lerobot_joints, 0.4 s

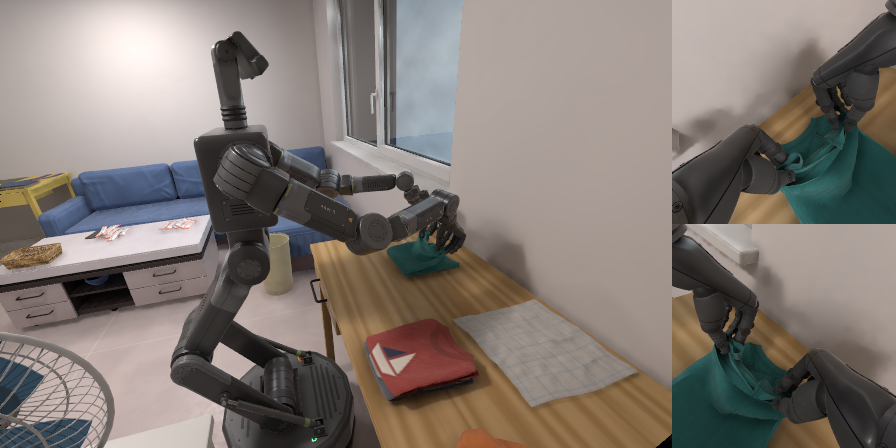R joints 54 4 -38 50 39 -66 14, 616 -33 841, -23 19 -95, 95 28 -18, 1, tips 14 35 125, 21 50 125, 4 54 125, -11 46 120, -28 49 109. L joints 54 12 -43 56 46 -65 16, 615 85 841, -22 -20 -95, -96 24 18, 0, tips 16 -39 125, 22 -53 126, 5 -56 126, -12 -53 120, -28 -49 109. Torso joints 338. Base. Camera 89 -903 1362, 16 91 -39, 98 -21 -7
{"right_j1.pos": 54.0, "right_j2.pos": 4.1, "right_j3.pos": -38.3, "right_j4.pos": 50.5, "right_j5.pos": 39.4, "right_j6.pos": -65.8, "right_j7.pos": 14.0, "right_grip.pos": 2, "right_thumb_x.pos": 14.5, "right_thumb_y.pos": 35.3, "right_thumb_z.pos": 125.1, "right_index_x.pos": 21.1, "right_index_y.pos": 49.8, "right_index_z.pos": 125.5, "right_middle_x.pos": 4.4, "right_middle_y.pos": 53.7, "right_middle_z.pos": 124.7, "right_ring_x.pos": -11.5, "right_ring_y.pos": 46.4, "right_ring_z.pos": 119.8, "right_little_x.pos": -28.0, "right_little_y.pos": 49.2, "right_little_z.pos": 109.0, "left_j1.pos": 53.7, "left_j2.pos": 12.3, "left_j3.pos": -42.7, "left_j4.pos": 55.6, "left_j5.pos": 46.0, "left_j6.pos": -65.2, "left_j7.pos": 16.0, "left_grip.pos": 0, "left_thumb_x.pos": 15.7, "left_thumb_y.pos": -39.1, "left_thumb_z.pos": 125.5, "left_index_x.pos": 22.3, "left_index_y.pos": -53.1, "left_index_z.pos": 126.4, "left_middle_x.pos": 5.0, "left_middle_y.pos": -55.5, "left_middle_z.pos": 125.7, "left_ring_x.pos": -12.3, "left_ring_y.pos": -53.0, "left_ring_z.pos": 120.0, "left_little_x.pos": -28.0, "left_little_y.pos": -49.2, "left_little_z.pos": 109.4, "t1.pos": 338.3, "forward.pos": 0.0, "left.pos": 0.0, "turn_left.pos": 0.0}

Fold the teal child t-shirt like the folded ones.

{"right_j1.pos": 54.1, "right_j2.pos": 3.9, "right_j3.pos": -38.4, "right_j4.pos": 49.9, "right_j5.pos": 39.3, "right_j6.pos": -65.4, "right_j7.pos": 13.9, "right_grip.pos": 0, "right_thumb_x.pos": 19.2, "right_thumb_y.pos": 68.9, "right_thumb_z.pos": 109.5, "right_index_x.pos": 19.1, "right_index_y.pos": 30.8, "right_index_z.pos": 116.7, "right_middle_x.pos": 4.3, "right_middle_y.pos": 47.0, "right_middle_z.pos": 121.4, "right_ring_x.pos": -11.4, "right_ring_y.pos": 46.0, "right_ring_z.pos": 119.6, "right_little_x.pos": -27.9, "right_little_y.pos": 49.2, "right_little_z.pos": 109.0, "left_j1.pos": 53.7, "left_j2.pos": 12.1, "left_j3.pos": -42.7, "left_j4.pos": 55.2, "left_j5.pos": 45.7, "left_j6.pos": -64.9, "left_j7.pos": 15.9, "left_grip.pos": 0, "left_thumb_x.pos": 19.5, "left_thumb_y.pos": -74.0, "left_thumb_z.pos": 107.8, "left_index_x.pos": 19.0, "left_index_y.pos": -32.9, "left_index_z.pos": 117.4, "left_middle_x.pos": 5.0, "left_middle_y.pos": -46.1, "left_middle_z.pos": 121.4, "left_ring_x.pos": -12.2, "left_ring_y.pos": -53.2, "left_ring_z.pos": 120.6, "left_little_x.pos": -27.9, "left_little_y.pos": -49.2, "left_little_z.pos": 109.4, "t1.pos": 338.3, "forward.pos": 0.0, "left.pos": 0.1, "turn_left.pos": 0.0}
